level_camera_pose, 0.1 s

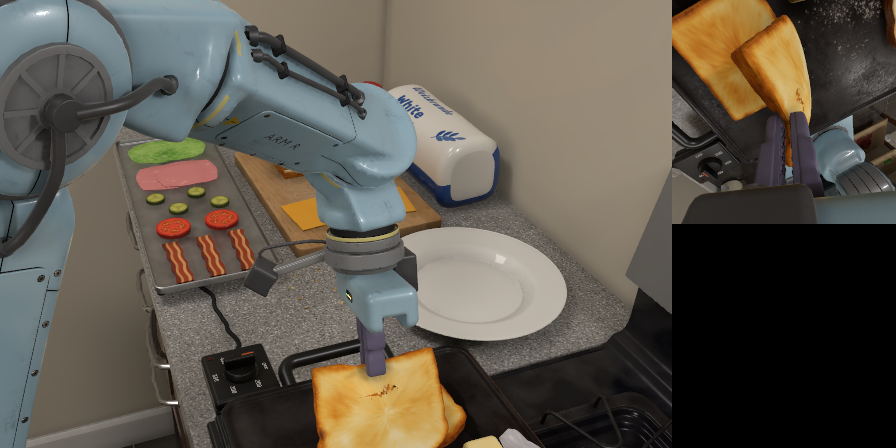R 37 447 498, 9 95 -30, 24 -32 -92, 6. Base. Camera 626, 1 52 85, 100 -1 0
R509612375509595470524468408006 B500500500

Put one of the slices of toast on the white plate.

R512605377509595469524468408007
